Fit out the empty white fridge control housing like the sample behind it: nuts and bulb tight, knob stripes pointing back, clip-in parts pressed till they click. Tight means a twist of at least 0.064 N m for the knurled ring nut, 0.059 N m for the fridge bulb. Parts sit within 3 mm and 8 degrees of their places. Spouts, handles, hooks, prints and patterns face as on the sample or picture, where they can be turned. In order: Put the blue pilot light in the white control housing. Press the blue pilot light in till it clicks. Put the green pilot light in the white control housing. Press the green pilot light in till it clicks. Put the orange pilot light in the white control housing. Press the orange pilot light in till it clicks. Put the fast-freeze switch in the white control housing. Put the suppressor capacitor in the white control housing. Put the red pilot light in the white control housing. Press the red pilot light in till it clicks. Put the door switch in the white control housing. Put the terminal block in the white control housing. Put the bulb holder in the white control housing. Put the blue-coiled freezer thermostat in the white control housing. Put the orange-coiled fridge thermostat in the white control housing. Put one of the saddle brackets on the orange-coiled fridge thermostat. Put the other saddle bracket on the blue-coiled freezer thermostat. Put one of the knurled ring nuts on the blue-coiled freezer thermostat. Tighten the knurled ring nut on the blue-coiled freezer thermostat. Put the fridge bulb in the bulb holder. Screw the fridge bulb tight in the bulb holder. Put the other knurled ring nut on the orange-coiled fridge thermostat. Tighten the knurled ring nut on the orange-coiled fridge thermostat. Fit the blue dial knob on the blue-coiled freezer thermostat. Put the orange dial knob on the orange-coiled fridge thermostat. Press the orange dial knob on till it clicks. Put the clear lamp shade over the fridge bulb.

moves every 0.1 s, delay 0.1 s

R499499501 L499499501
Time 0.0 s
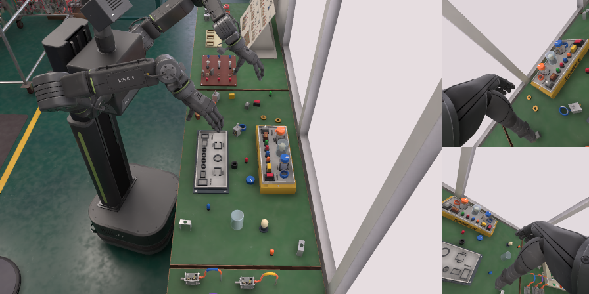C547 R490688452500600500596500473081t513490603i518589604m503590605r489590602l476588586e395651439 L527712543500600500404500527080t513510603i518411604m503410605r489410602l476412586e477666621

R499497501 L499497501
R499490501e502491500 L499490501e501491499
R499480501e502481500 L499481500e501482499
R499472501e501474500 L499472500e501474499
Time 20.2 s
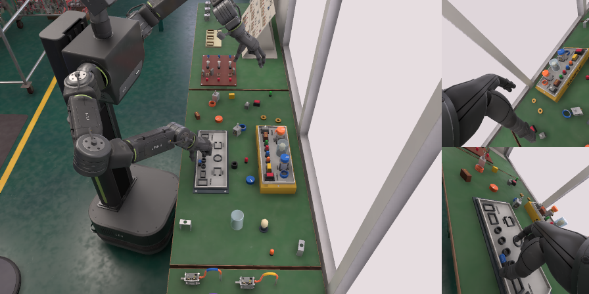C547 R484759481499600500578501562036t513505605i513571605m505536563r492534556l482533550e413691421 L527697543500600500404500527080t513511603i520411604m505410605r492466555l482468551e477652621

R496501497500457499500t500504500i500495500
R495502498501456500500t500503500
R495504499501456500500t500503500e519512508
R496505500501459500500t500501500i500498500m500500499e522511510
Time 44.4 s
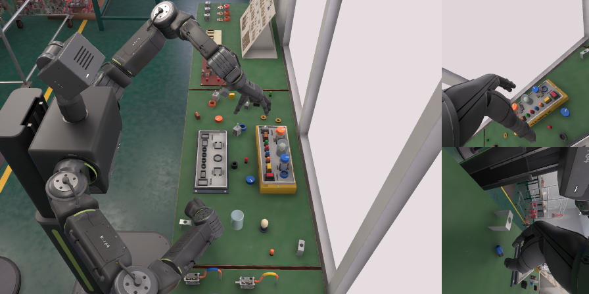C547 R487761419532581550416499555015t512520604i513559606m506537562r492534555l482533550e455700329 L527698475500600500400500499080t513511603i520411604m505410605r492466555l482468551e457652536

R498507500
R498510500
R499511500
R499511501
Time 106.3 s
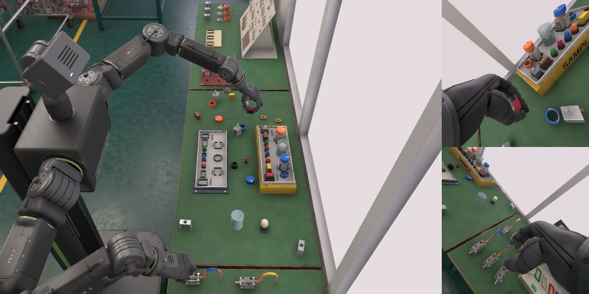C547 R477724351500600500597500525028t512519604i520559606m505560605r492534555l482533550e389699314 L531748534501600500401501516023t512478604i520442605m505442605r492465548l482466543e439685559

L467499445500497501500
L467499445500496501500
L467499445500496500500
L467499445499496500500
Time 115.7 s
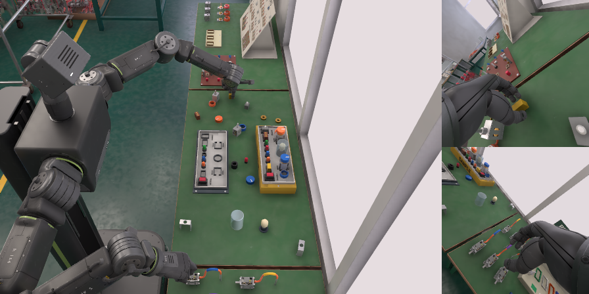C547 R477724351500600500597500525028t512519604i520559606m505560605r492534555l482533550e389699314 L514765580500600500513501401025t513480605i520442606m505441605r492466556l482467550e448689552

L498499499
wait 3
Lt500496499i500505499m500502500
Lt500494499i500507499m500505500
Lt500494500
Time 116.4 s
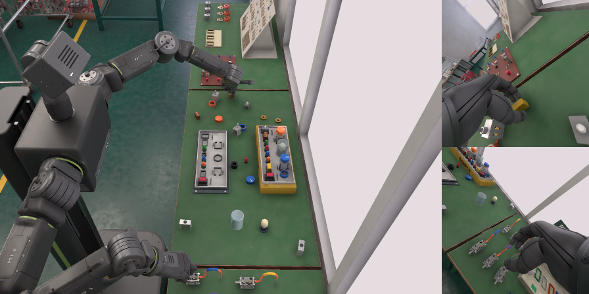C547 R477724351500600500597500525028t512519604i520559606m505560605r492534555l482533550e389699314 L514765580500600500513501401024t513479605i520443606m505442605r492466556l482467550e448689552

Li500505500m500505500
Lt500497500i500504500m500505500
Lt500496500i500504500m500505500
Lt500496500i500505500m500505500
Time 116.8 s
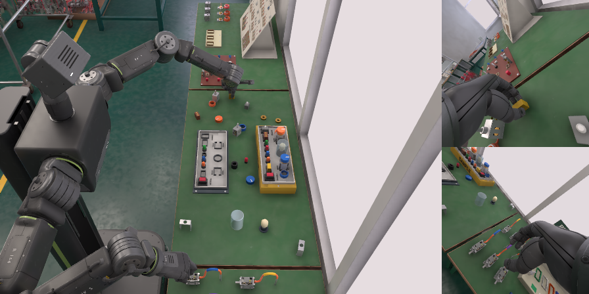C547 R477724351500600500597500525028t512519604i520559606m505560605r492534555l482533550e389699314 L514765580500600500513501401012t513474605i520450605m505448605r492466556l482467550e448689552

Lt500501500i500499500m500503500
Lt501491497i499504498m500503498r500500499l500500499
Lt502482493i498507497m500507496r500500497l500500498
L499499500t502475490i498511496m499509495l501500498
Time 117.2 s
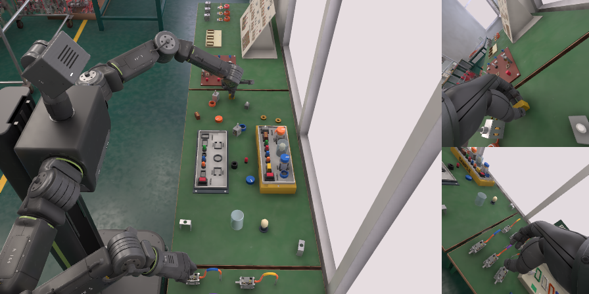C547 R477724351500600500597500525028t512519604i520559606m505560605r492534555l482533550e389699314 L514765580500600500513501401010t513473605i520451605m505451605r492466556l482467550e448688552

L499496500t502477490l501500498
L499492500t502478491i498512495m499510495r500500498l501500498
L499484500r500500498
L499480500r500500498l500500498
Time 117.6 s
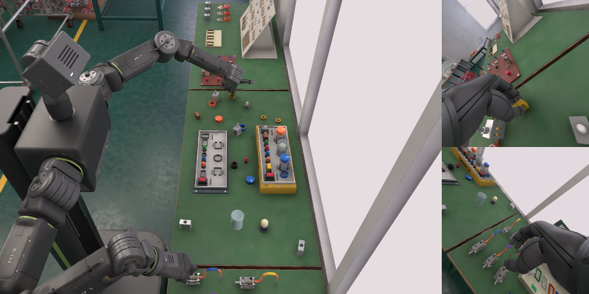C547 R477724351500600500597500525028t512519604i520559606m505560605r492534555l482533550e389699314 L514764580500600500513501401007t513471604i520451605m504451605r492466553l483467548e448688552

L499483500
Lr500500498l500500498
hold
L499499500
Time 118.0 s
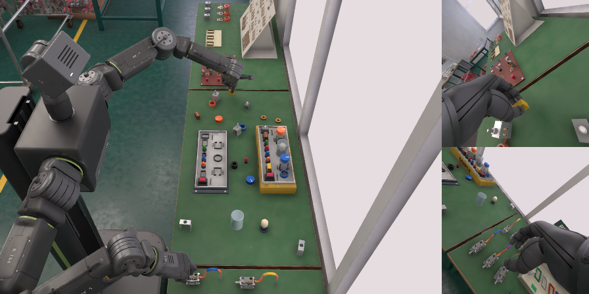C547 R477724351500600500597500525028t512519604i520559606m505560605r492534555l482533550e389699314 L514759580500600500513500401007t513471604i520452605m504451605r492466550l482467546e446686553

Lr499499498l500499498
L499497499
L498486497500503500500
L497474491500507500500
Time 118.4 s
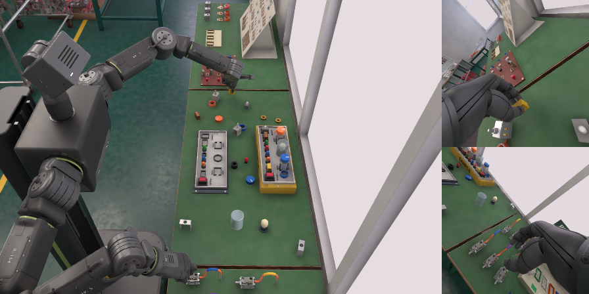C547 R477724351500600500597500525028t512519604i520559606m505560605r492534555l482533550e389699314 L514758580500600500513501401007t513471604i520452605m504451605r491466548l482466544e446686553

L493464479500512500500e482479511
L490461465500515500500r500499499l500499499e479473510
L487465453499518500500e481471507
L485472445499521500500e484473504
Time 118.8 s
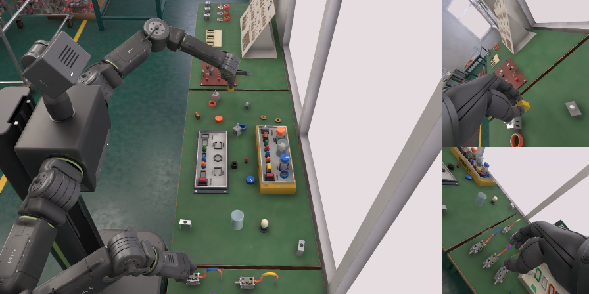C547 R477724352500600500597500525028t512519604i520559606m505560605r492534555l482533550e389699314 L512746571500600501498501400007t513471604i520452605m504451605r491465547l482465543e440679557

L484480441499523501500e487478502
L484486439500524501500e491482500
L484490438500525501500i497513495m500508497r500499500e494486499
L483493438499526500500e496488498
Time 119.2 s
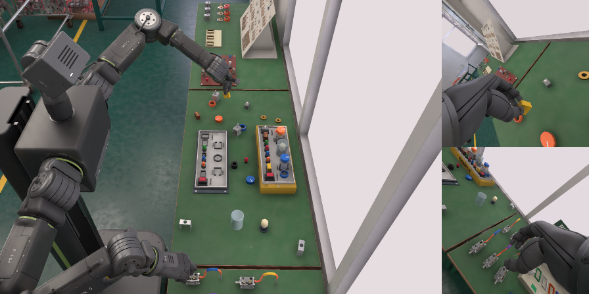C547 R477724351500600500597500525028t512519604i520559606m505560605r492534555l482533550e389699314 L507739550500600501470501405006t512470604i520451605m504452604r491465547l482465543e435670558

L483496437499526501500
L483497437499527501500
L483499437499528501500
L483500438499528500500e510492490
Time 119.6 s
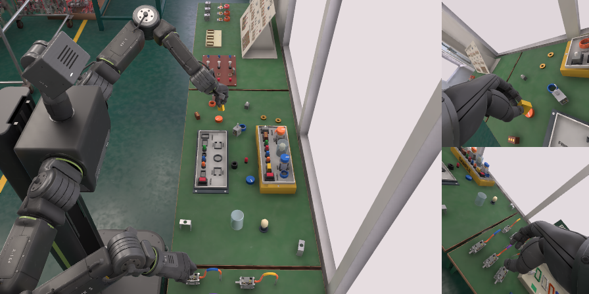C547 R477724351500600500597500525028t512519604i520559606m505560605r492534555l482533550e389699314 L501738528500600501441501419006t512470604i519451606m505452605r492464547l482465542e435667557

L483502437499528500500e514490486
L483503437499527501500e518490482
L484506437499527501500e522492479
L484508438499527501500e525494476
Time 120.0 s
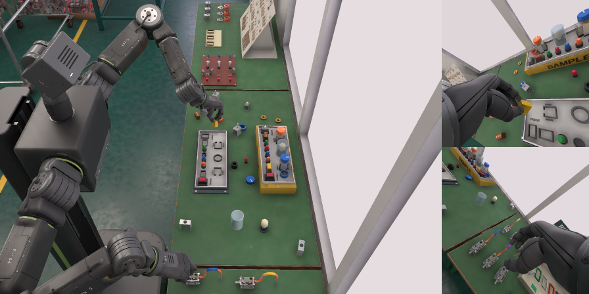C547 R477724351500600500597500525028t512519604i520559606m505560605r492534555l482533550e389699314 L496738506500600501418501443006t512470604i519451606m505452605r492464547l482465542e439664552

L484511438499526501500e528496472
L483514439499524501500e530499468
L483520441499523501500e532504465
L484526444498522500500t502480491i499515493e532509463
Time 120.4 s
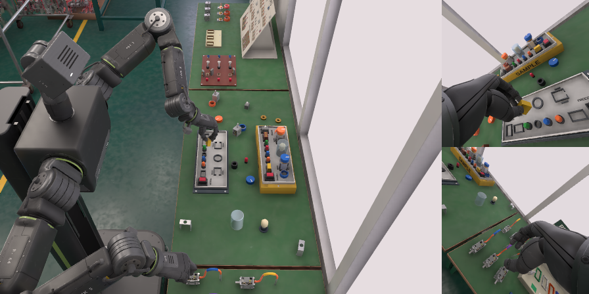C547 R477724351500600500597500525028t512519604i520559606m505560605r492534555l482533550e389699314 L491742484500600501404500471006t512470604i519451606m505452605r492464547l482465542e449662542

L487534453498519500500e531518467
L490539463499516500500
L493537477499512500500i496513495
L496531489499508500500
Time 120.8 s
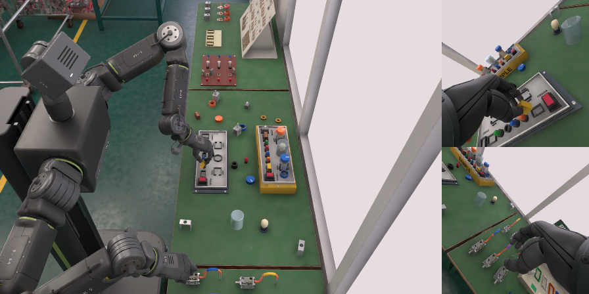C547 R477724351500600500597500525028t512519604i520559606m505560605r492534555l482533550e389699314 L487754468500600501400500493005t511470603i522453605m505451605r492464547l482465542e460667530

L497519497
L498509500t506481492i497513494m500510494
Lt503493498i500504499m500505498
Lt502499500i500501499m500502499r500500501l500500501
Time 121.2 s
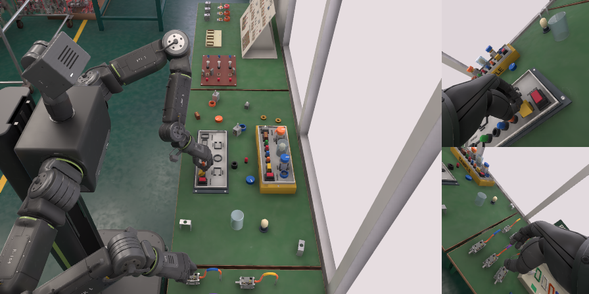C547 R477724351500600500597500525028t512519604i520559606m505560605r492534555l482533550e389699314 L487760466501600500400501498000t511461600i519457604m505455603r492464547l482465542e463672528

Lt502503502i500500501m500501500r500501502l500501502
Lr500501503l501501503
L498501500i500501500m500501500r500501503l501501503
L498499500
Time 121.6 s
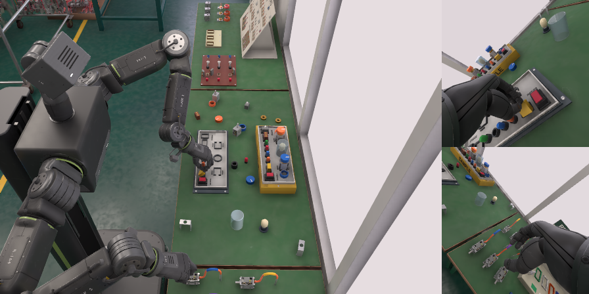C547 R477724351500600500597500525028t512519604i520559606m505560605r492534555l482533550e389699314 L487760466501600500400501498000t512464602i519456605m505454604r492465549l482466545e463673528

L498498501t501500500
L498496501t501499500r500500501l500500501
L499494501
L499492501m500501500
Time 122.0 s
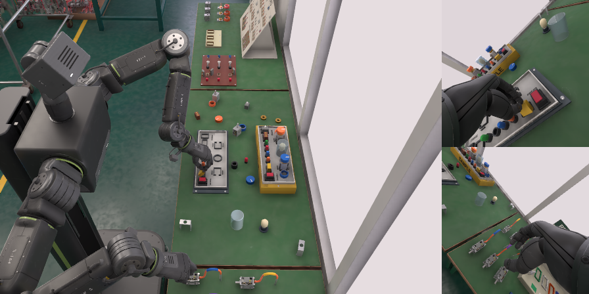C547 R477724351500600500597500525028t512519604i520559606m505560605r492534555l482533550e389699314 L486759466500600500400500498000t512464602i519456604m505455604r492465551l482466546e463672528

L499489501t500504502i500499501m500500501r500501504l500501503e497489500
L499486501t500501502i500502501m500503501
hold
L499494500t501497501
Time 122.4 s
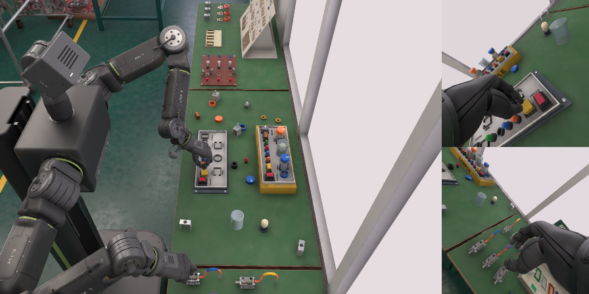C547 R477724351500600500597500525028t512519604i520559606m505560605r492534555l482533550e389699314 L486755466500600500400500498000t512466604i520456606m505456605r492466555l482467549e462669528

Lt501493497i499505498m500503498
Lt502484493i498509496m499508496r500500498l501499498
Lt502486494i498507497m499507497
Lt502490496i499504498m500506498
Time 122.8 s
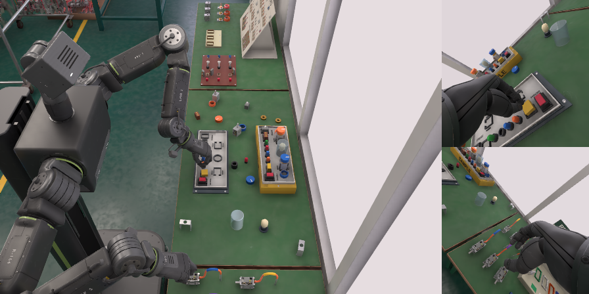C547 R477724351500600500597500525028t512519604i520559606m505560605r492534555l482533550e389699314 L486754466500600500400500498000t512463603i520459605m505458604r492466554l482467549e462668528

Lt501500500i501493502m500506494r500500499
Lt500519504i500475504m500511481
Lt498532503i495460501m499509468r500500501l500500501
Lt498540500i493461497m500502466r500500502
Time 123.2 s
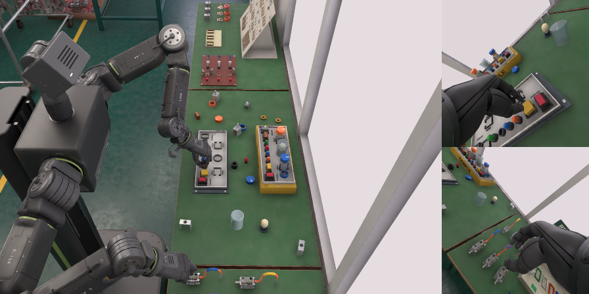C547 R477724351500600500597500525028t512519604i520559606m505560605r492534555l482533550e389699314 L486754466500600500400500498004t513472606i521444608m504467593r492466553l483466548e462668528

Lt500529497m501496478l500501502
Lt501520496i496488496l500500501
Lr500500501l500500501
Li499498499m500498498l500500501
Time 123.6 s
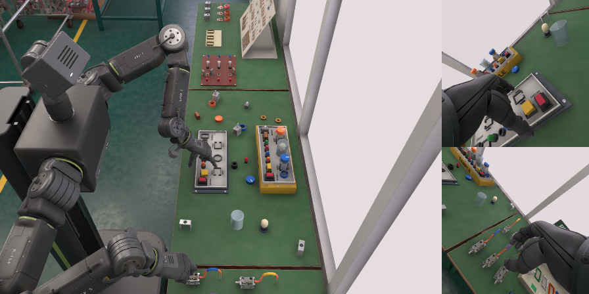C547 R477724351500600500597500525028t512519604i520559606m505560605r492534555l482533550e389699314 L486754466500600500400500498055t512507604i513413605m505465565r492466555l482467549e462668528

hold
L499499501499502500500t500494501i500503501
L501498502494514501500t500488501i500508500m500500499e487516532
L504497503488529502500t500485501i500512500e472532558
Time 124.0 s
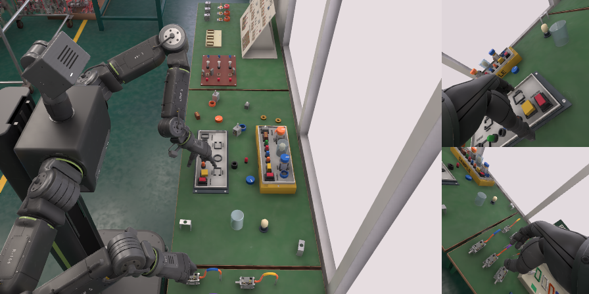C547 R477724351500600501597500525028t512519604i520559606m505560605r492534555l482533550e389699314 L486754466500600499400500500055t513507604i513415605m505463563r492466556l482467550e461668529

L507499505484539504500t500488500i500510499e463540566
L508500506483543505500t500489500i500510500e465530551
L508500505485539505500t500488500i500512500e477513528
L508499502486533505500t500497500i500504500e490500510
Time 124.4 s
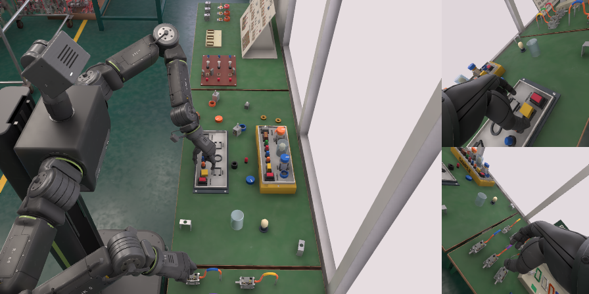C547 R476724352500600500597500525028t512519604i520559606m505560605r492534555l482533550e389699314 L488755467489598485411497545032t513491605i513429605m505463562r492466556l482467550e451679548

L509499501488528506500t500501500e498505503
L510501501489528508500t500498500i500503500e501527504
L509502501489531510500t500497500
L506503501488533513500t500496500
